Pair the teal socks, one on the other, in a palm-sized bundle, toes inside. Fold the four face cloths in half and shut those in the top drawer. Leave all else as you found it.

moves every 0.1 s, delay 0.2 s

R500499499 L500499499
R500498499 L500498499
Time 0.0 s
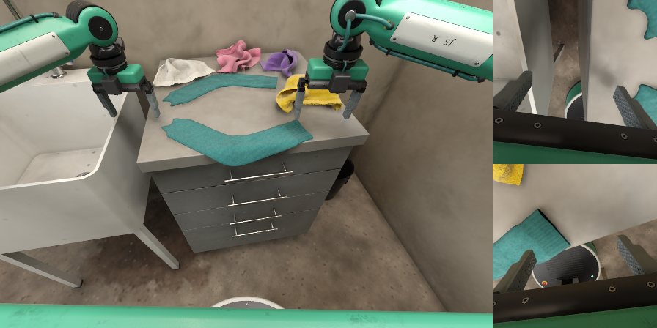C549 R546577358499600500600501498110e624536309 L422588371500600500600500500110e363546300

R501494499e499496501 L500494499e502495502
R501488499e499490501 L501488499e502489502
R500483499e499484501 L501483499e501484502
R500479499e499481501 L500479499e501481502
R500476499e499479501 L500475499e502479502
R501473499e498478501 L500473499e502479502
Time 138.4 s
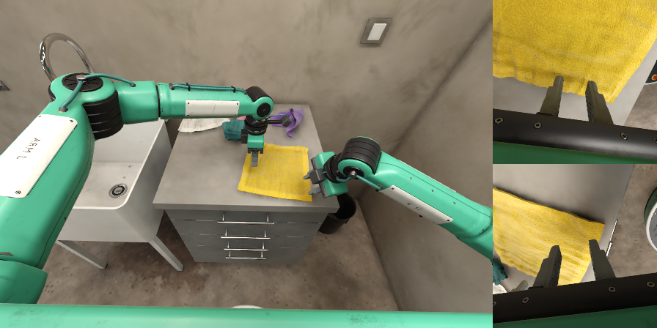C549 R549633345478592533521538410038e636607279 L506634371500600493498493400030e425556333

R499499499501500500503e475534491
R497498491504498501500e485526484
R493497480510494503500e503513473
R490501475514493505500e512505465
R488507477515494505500e512506462
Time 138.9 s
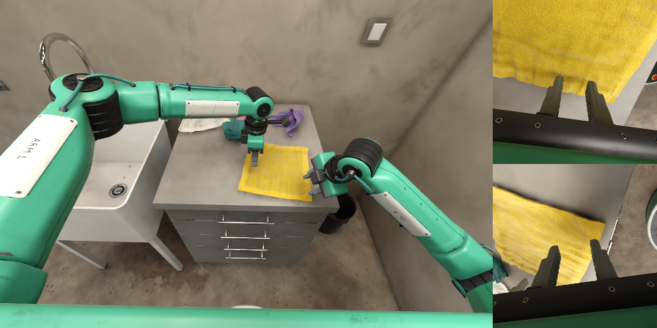C549 R548632344477591535522540411041e626623272 L506635371500600493498493400030e426556333

R487512481514495504500e509506462
R487513483514495504500e507505462
R487513483514495504500
R487513482514495504500
R488511482514496503500
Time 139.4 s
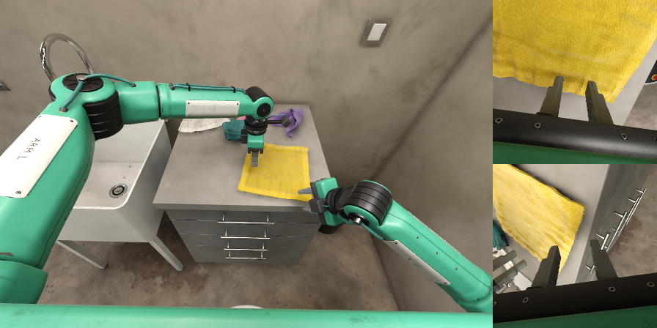C549 R543636334467579552527561425041e631627252 L506634371500600493498493400030e426556333

R487510483514495503500e489514454
R486510484513495504500e463531433
R488512484513496504500e445534420
R488517486515497504500e445523426
R482527493516499506500e449515442
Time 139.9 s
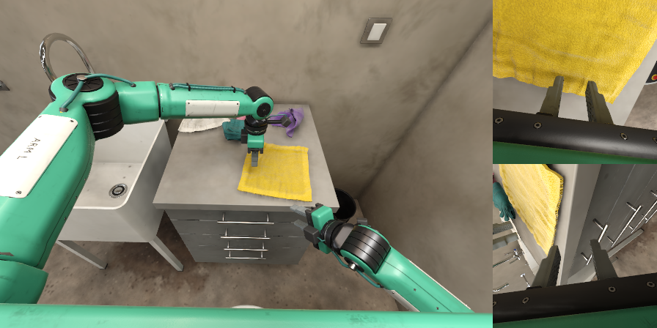C549 R536644324455559567529581449041e626634226 L506635371500600493498493400030e425556333

R477535500515500509500e451513458
R474538502515500511500e460510475
R473538502516501511500e476508493
R474537501516501510500e495507513
R478531503513500508500e506508527
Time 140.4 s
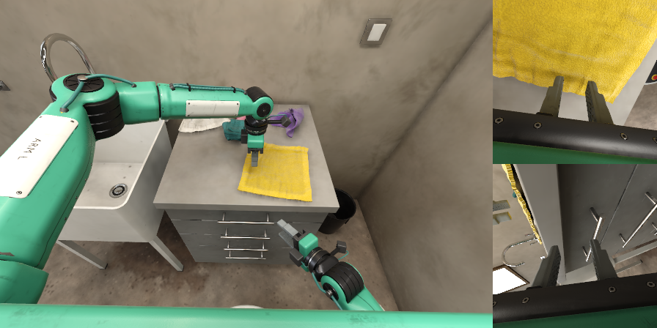C549 R526660321446532578518595474041e600643197 L506635371500600493498493400030e426556334

R484518508507499505500
R490506513
R489500513
R490500510
R495499506
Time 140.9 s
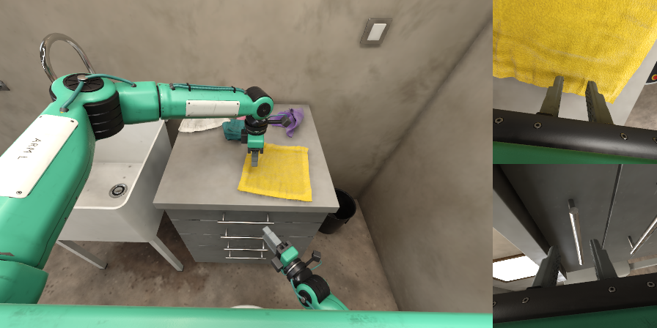C549 R516673325444510582506599491041e599646206 L506635371500600493498493400030e426556334

hold
hold
hold
R496500504
R493502510
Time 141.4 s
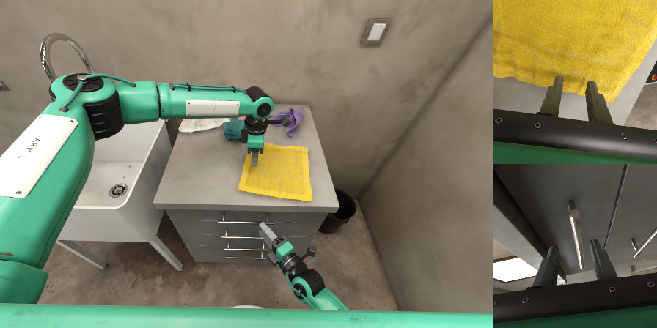C549 R513673328444511582506599491041e596648209 L506634371500600493498493400030e426556334

R491502512
R491502512
R491502512
R492502511
R495501506
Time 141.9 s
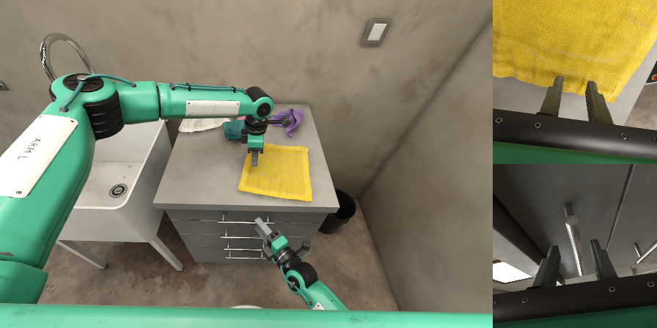C549 R509675334444511582506599491041e592651213 L506634371500600493498493400030e426556334

hold
hold
R500499499500500500460
hold
hold
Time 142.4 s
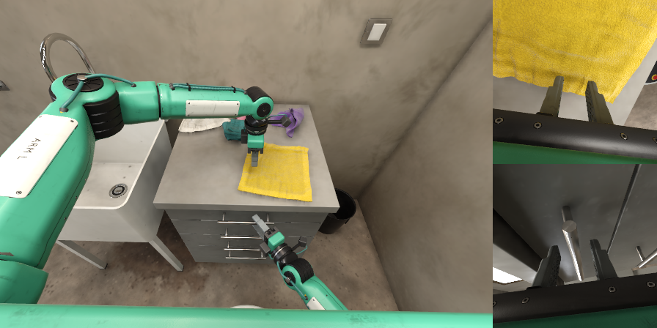C549 R508675336444511582506599491038e590652216 L506634371500600493498493400030e426556334

hold
R499498500501500499500
hold
hold
R499498496
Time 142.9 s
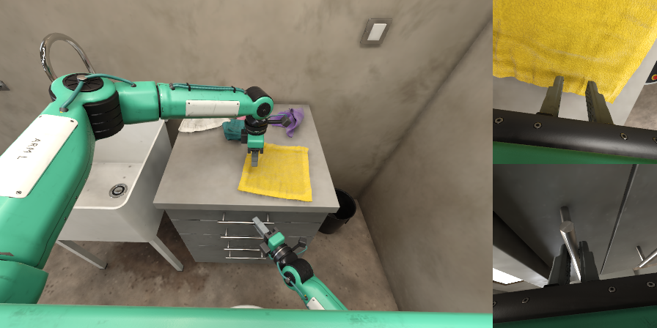C549 R508676336444510582505599491013e590652216 L506634371500600493498493400030e426556334

R499498492
R499498489
R499498486
R499498480
R499498475
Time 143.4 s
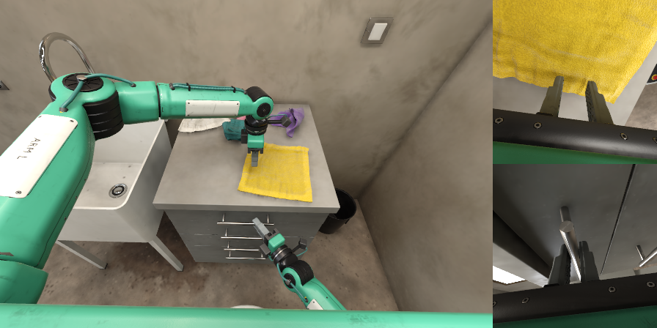C549 R508676335444510583504600491013e590651214 L506635370500600493498493400030e426556333

R499498474
R499498477
R499498481
R500498484e502495488
R500498489e501497493
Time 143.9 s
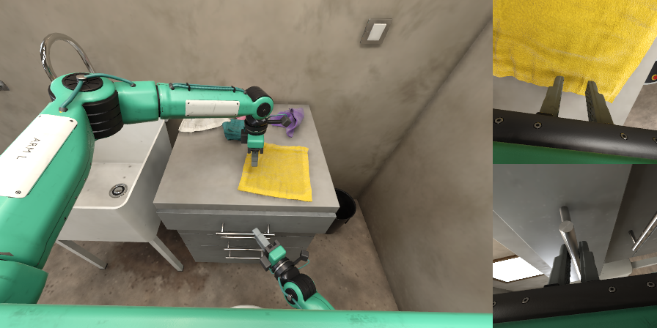C549 R508676325444510582504599491013e591649207 L506634371500600493498493400030e426556334

Re500499497
hold
hold
R500498487
R500498476e503493483
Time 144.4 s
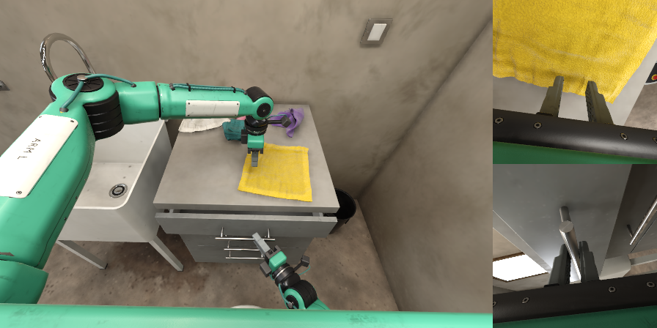C549 R507676321444510582504599491013e592648204 L506635371500600493498493400030e426556333

R500498470e504491479
R500498471e504491480
R500498472e504491482
R500498473501500498500e507490484
R500498472e508490486
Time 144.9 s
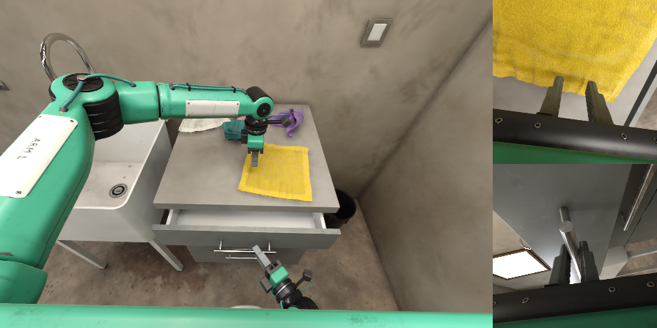C549 R507676310444510582504599491013e594645196 L506634371500600493498493400030e426556334

R500498472e507489485
R500498472e505489484
R500498472e505489483
R500498472e505489484
R500498472e505489484
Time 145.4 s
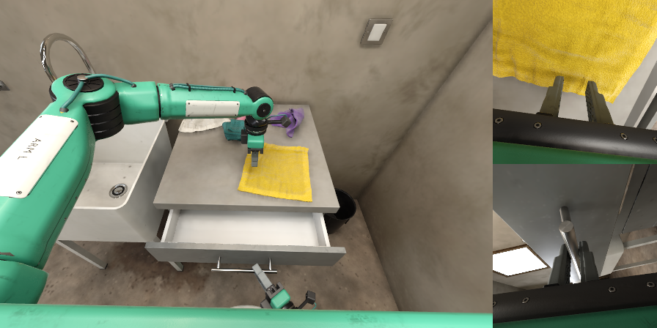C549 R507676297444510582504600491013e598639189 L506635371500600493498493400030e426556333

R500498472500500498500e504488484
R501498474
R501498483
hold
hold
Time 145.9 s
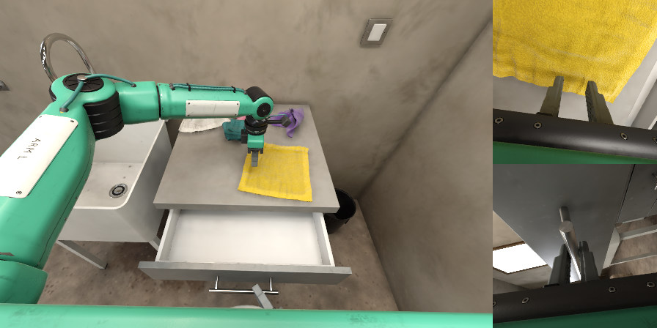C549 R507676282444510582504599491013e602634182 L506635371500600493498493400030e426556334

hold
R501498494
R501498488
R501498484
R501498484
R501498484
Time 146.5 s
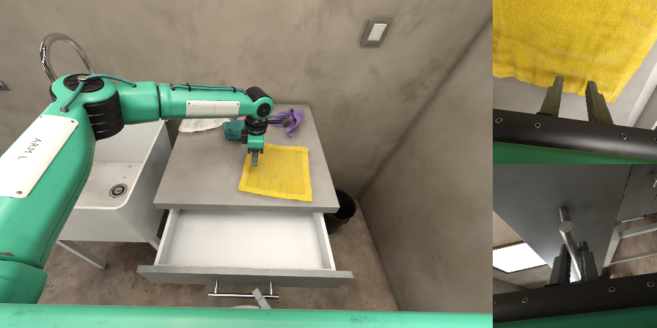C549 R507676279444510582504599491013e603632180 L506635371500600493498493400030e426556333

R501498485
R501498490
hold
hold
R501498493
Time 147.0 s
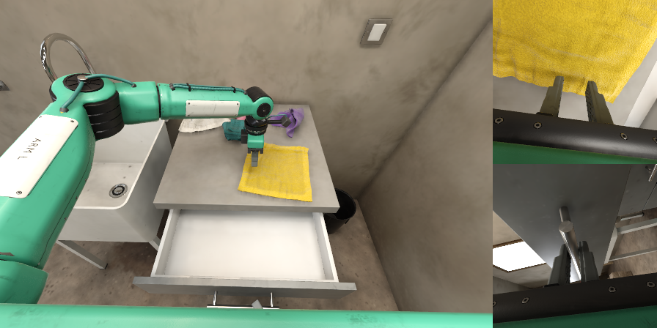C549 R506676273444510582504599491013e604630178 L506635371500600493498493400030e426556334

R501498488
R501498484
R501498483
R501498484
R501498485e504494495
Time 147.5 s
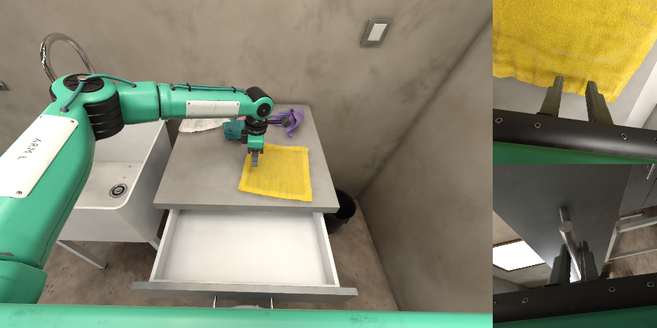C549 R506676269444510582504599491013e604628176 L506635371500600493498493400030e426556334

R501498490e504496497
Re501497498
hold
hold
R502498498501500498510
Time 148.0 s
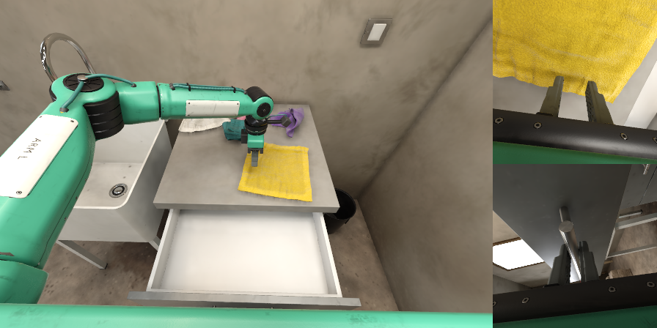C549 R506676264444510582504599491013e606627176 L506634371500600493498493400030e426556334

R502498497501500498528
R502500496
R502500496
R506499490500500499500
R511498482
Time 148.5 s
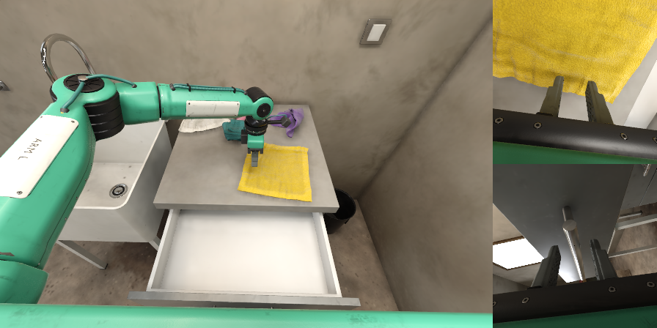C549 R507676264444510582505600491041e606626175 L506635371500600493498493400030e426556334

R514497477e519487500
R515495478500499500500e525487507
R518488486500493500500e537485518
R520480495500487500500e548480529
R522475500501484500500
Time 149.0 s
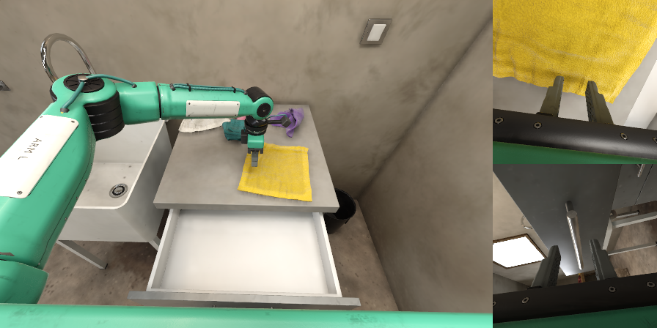C549 R513674255444511582506599491041e615620176 L506635371500600493498493400030e426556334

R522474500501484501500
R521475498501484501500
R521475499501484500500
R521474499501484500500
R521474499500484501500
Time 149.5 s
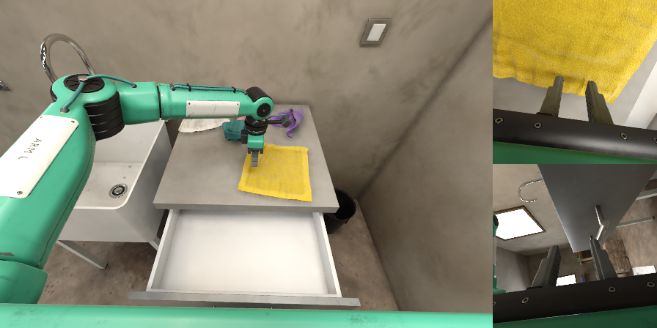C549 R525662254424510564507600494041e640607195 L506635371500600493498493400030e426556334

R521475499500483501500
R521475501501484501500
R518475509501491500500
R516476517500497500500
R514476520
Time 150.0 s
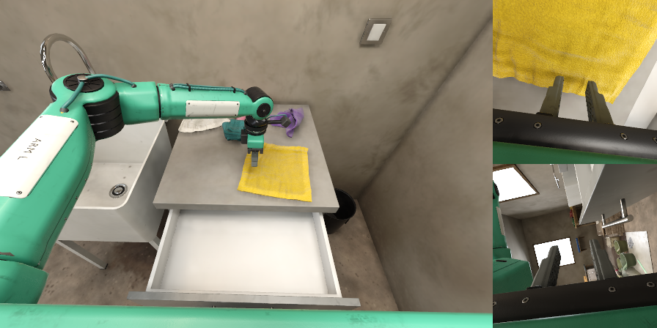C549 R537648255408509538508600496041e657585220 L506635371500600493498493400030e425556334

R514477522
R515477522
R514478523
R509485529497501500500
R503493536492501499504
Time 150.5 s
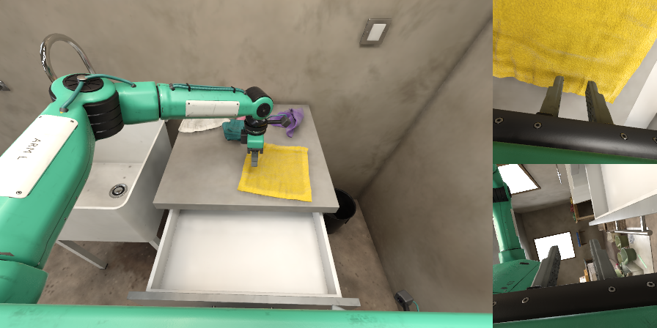C549 R544637265407509535509600496041e662567231 L506635371500600493498493400030e425556334

R500497540490501499500
R499498541490502499500
R500498540490502499500
R500498537490502499504
R500498527493501499500
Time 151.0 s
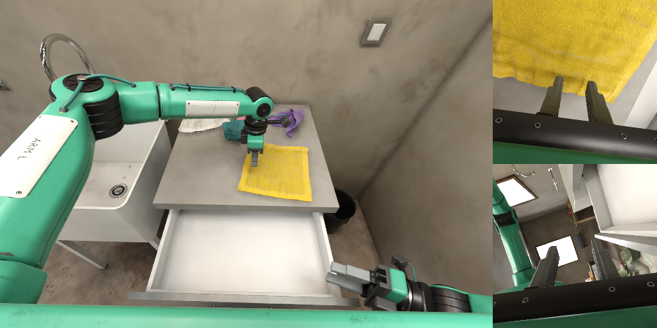C549 R548631286408515536509598483045e662564233 L506635371500600493498493400030e425556334

R499498516496501499500
R499498510497501500500
R499499508498501500500
R499499508498500499500
R499499509497500499500
